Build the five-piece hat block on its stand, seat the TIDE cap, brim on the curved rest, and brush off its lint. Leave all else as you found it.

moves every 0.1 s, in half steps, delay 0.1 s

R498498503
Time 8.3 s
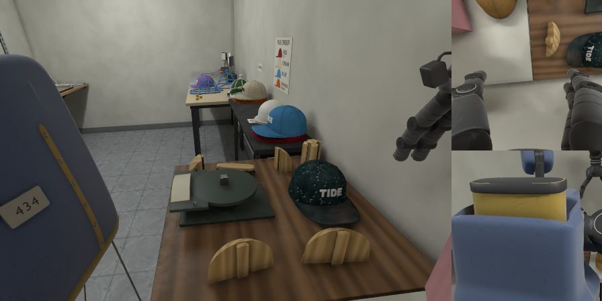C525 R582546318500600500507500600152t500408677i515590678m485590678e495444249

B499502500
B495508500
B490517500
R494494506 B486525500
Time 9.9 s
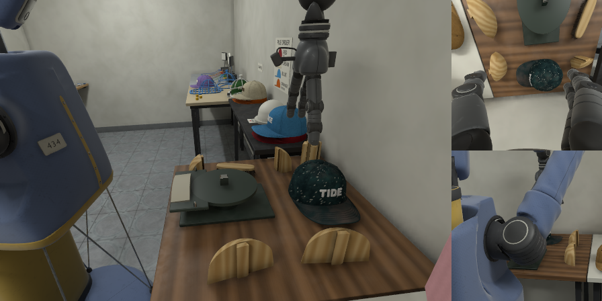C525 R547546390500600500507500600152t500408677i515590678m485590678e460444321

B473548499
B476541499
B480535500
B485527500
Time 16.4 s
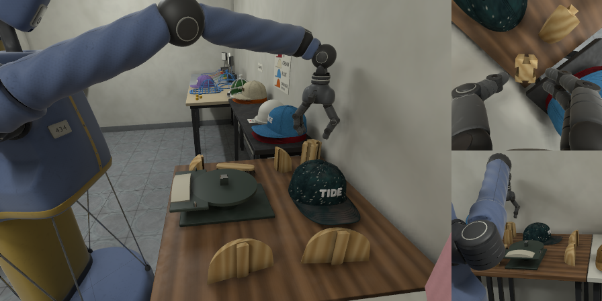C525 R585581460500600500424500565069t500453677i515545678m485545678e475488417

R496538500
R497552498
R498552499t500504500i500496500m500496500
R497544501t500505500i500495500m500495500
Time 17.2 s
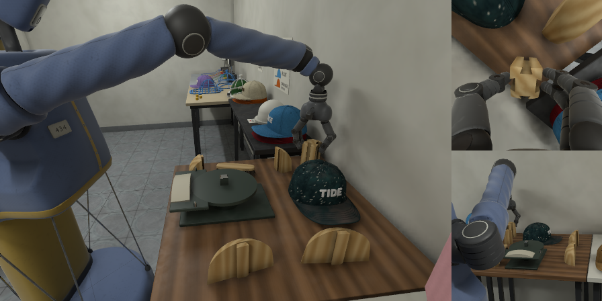C525 R585597460500600501424500565056t500460677i515539678m485539678e479496413

Rt500505500i500496500m500496500
Rt500505500i500496500m500496500
Rt500505500i500496500m500496500
Rt500505500i500496500m500496500
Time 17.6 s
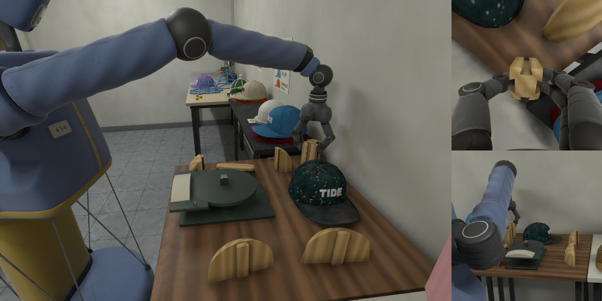C525 R585597460500600500424500565048t500465677i515535678m485535678e479496413

Rt500501500i500496500m500496500
Rt500501499i500500501m500500501
Rt500507498i500496499m500496499
Rt500513496i500493498m500492498
Rt500516496i500489497m500489497
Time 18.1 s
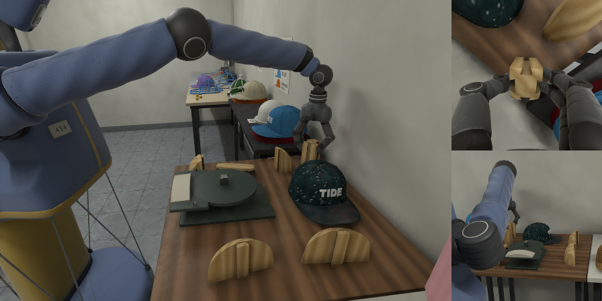C525 R585597460500600501424500565042t500469676i515533678m485533678e479496413

hold
Rt500513496i500489497m500489497
Rt500513496m500488497
hold
Ri500489498
R496492500
R496472500
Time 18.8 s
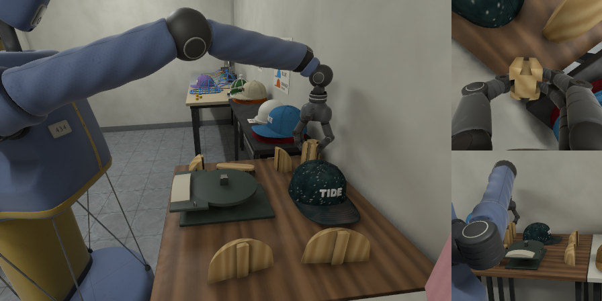C525 R585597460500600500424500565038t500471676i515532678m485532678e479496413

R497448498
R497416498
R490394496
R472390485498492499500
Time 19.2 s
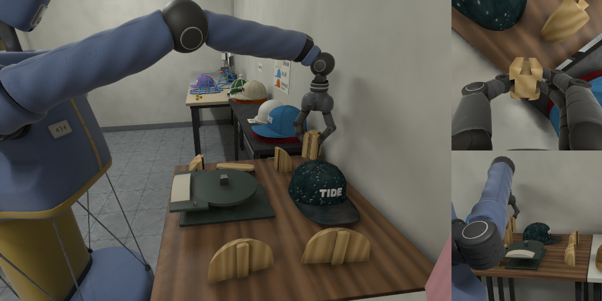C525 R585582459500600501424500565038t500471676i515531678m485532678e476488415

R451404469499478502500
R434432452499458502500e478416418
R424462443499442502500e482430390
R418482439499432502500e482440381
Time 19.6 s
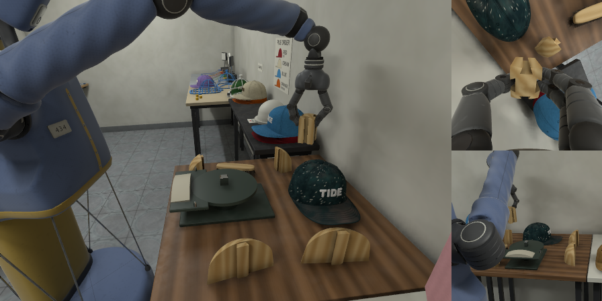C525 R573567451501600500409501542027t500477674i515527677m485526676e470469398

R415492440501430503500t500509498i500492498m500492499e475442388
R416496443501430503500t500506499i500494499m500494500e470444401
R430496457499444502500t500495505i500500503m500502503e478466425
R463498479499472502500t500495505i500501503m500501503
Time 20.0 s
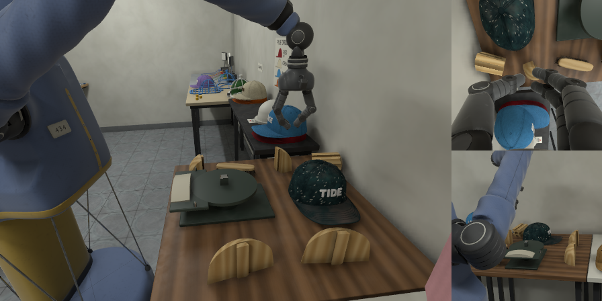C525 R556566439501600500400501496011t500485673i515519676m485519676e464456376

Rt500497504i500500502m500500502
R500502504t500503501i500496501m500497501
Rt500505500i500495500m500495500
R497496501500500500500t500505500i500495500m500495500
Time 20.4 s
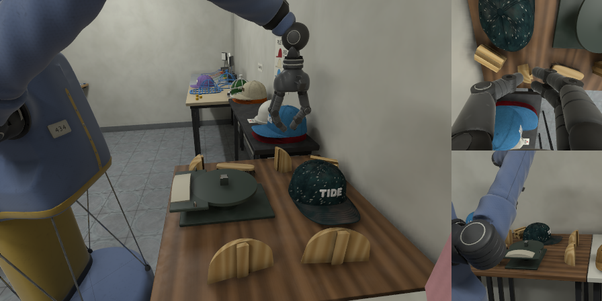C525 R555566439500600500400500493012t500484677i515518678m485518678e464456375

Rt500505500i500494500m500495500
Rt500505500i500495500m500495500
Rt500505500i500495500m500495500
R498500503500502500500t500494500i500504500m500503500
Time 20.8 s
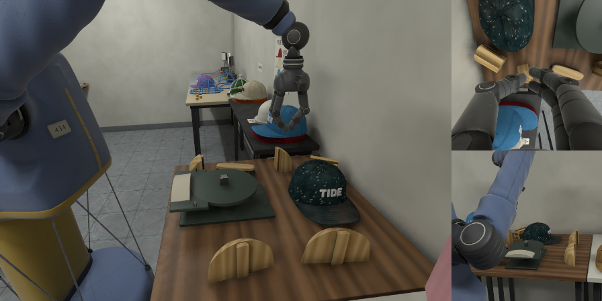C525 R555566438500600500400500493000t500490677i515512678m485512678e464456374

R507504504500514500500t500484500i500513500m500513500
R516508505498528499500t500476500i500522500m500521500
R525512509497544501500t500473500i500526500m500526500
R530514509497556501500t500478500i500522500m500522500
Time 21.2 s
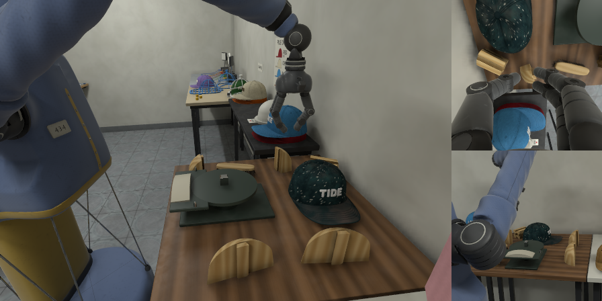C525 R558568439500600499400500507032t500472677i515526678m485526678e465459375

R531518507498562499500
R529518506498564499500
R528514508498564499500
R527514510498564499500
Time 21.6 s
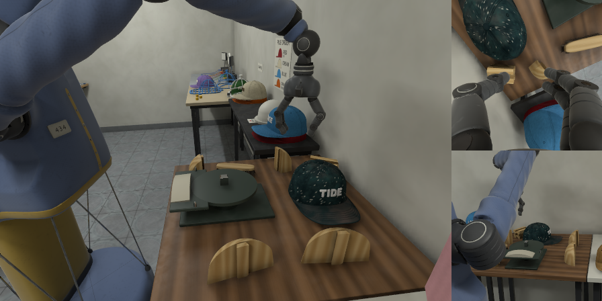C525 R566572440499600499416500555067t500454677i515544678m485544678e472470381

R525514509496564500500e517538544
R525516509496566500500e510530551
R527512510497566498500e509528553
R526514507497564498500e512534550
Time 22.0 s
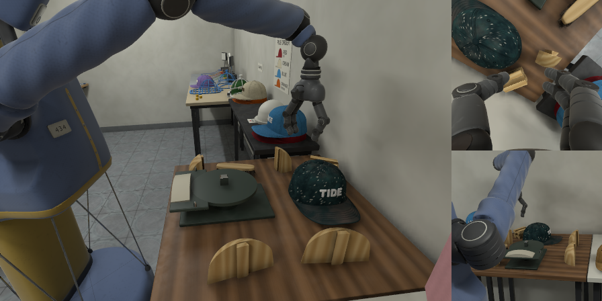C525 R572575442498600497451502587067t500454677i515544678m485544678e475476390

R527514505497564498500e514542549
R525516509497564498500e512542552
R528516508497564498500e512548557
R529516511497564498500e508548564
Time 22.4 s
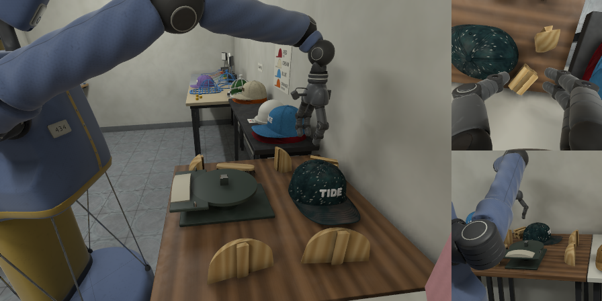C525 R578579443497600496496504600067t500454677i515544678m485544678e477483399

R531518507497562498500e505548567
R531516507495558497500e503552568
R525514506496548495500e507552561
R519510507498536496500e506554551
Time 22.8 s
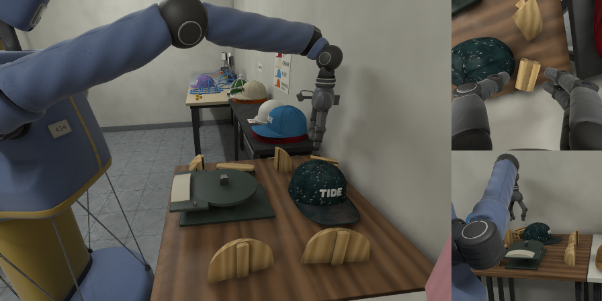C525 R584583444497600495538506592067t500454677i515544678m485544678e478491412

R510504504499518497500
hold
hold
R494498499500500500500
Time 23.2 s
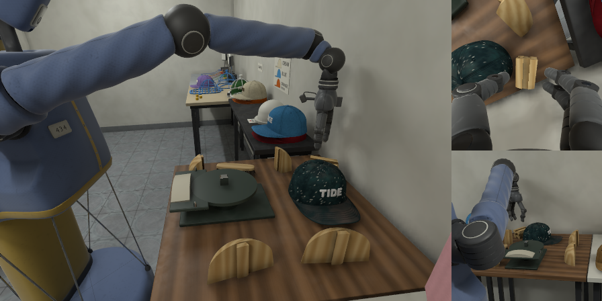C525 R586583445498600495545506589067t500454677i515544678m485544678e478494414

R496498500
hold
hold
hold
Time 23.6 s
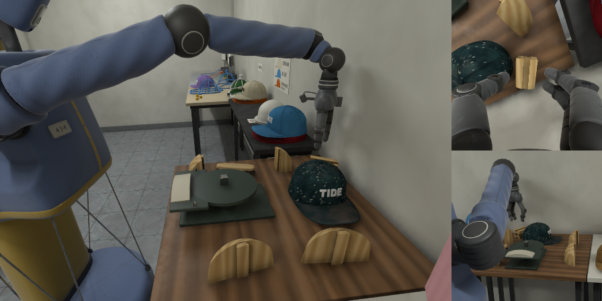C525 R586583445497600495545506589067t500454677i515544678m485544678e478494415

hold
R494498499
hold
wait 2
R498518499498500499500e505516503
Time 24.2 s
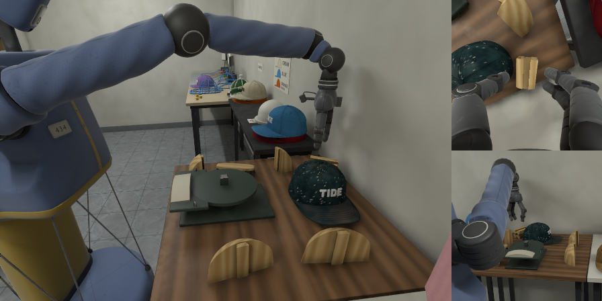C525 R586583445497600495545506589067t500454677i515544678m485544678e478494414

R500540500e507520500
R500554500e511530493
R498556499e514534490
R498552496
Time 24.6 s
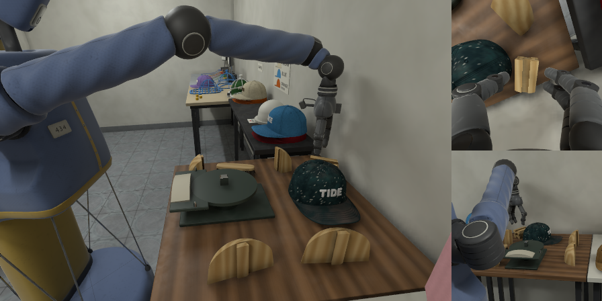C525 R587592444497600494545506589067t500454677i515544678m485544678e480497412

R497548498
R496538500
R494532499t500504500i500496500m500496500
R496520500t500505500i500495500m500495500
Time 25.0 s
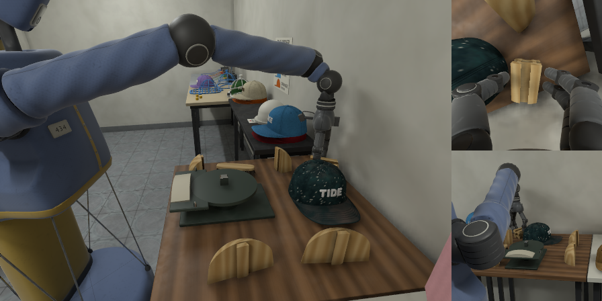C525 R587601444497600494545506589067t500454677i515544678m485544678e482500409

R497510498t500505500i500495500m500495500
Rt500501500i500495500m500495500
R497498501t500499500i500495500m500495500
Ri500500499m500495500
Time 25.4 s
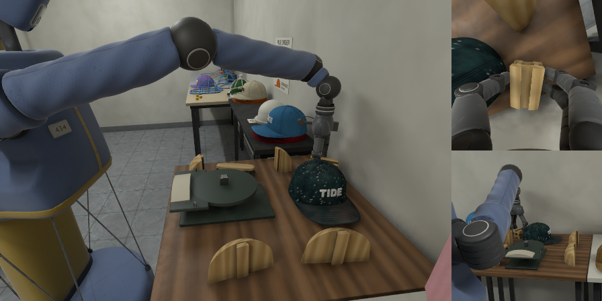C525 R586605443498600494545506589059t500458677i515539678m485539678e482502408

Rt500509498i500496499m500496499
Rt500518496i500491498m500492498
Rt500523494i500485497m500487497
Rt500520495m500486497
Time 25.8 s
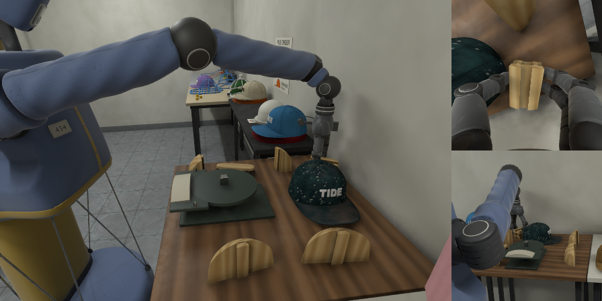C525 R587605444498600494545506589055t500460676i515538678m485538678e482502408

Rt500520495i500483496m500484496
hold
hold
R497474501
R496448500
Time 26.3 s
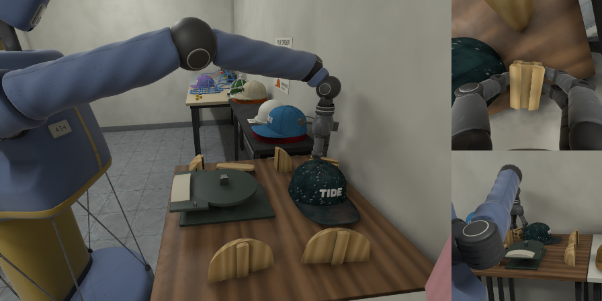C525 R586604444498600494545506589054t500461676i515538678m485537678e482502408

R496414500
R492396497
R480388490500498500500
R463400479500492500500
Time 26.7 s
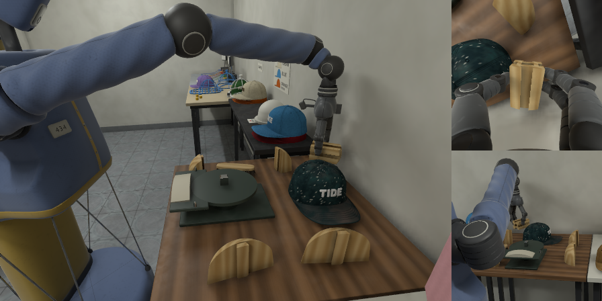C525 R585584443498600494545506589054t500461676i515538678m485537678e478490410

R454426469502474501500
R447456464501454503500
R442482461501444503500
R439492462502444501500
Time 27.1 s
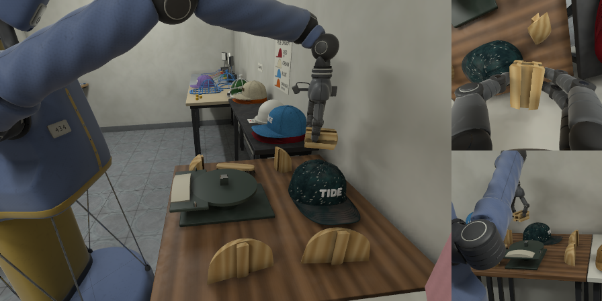C525 R577573437499600494523506597054t500461676i515538678m485537678e474476398

R439496462503444502500e485462406
R439498462503444502500e486472413
R441500463502444501500e486478421
R441498466502444501500e487486423
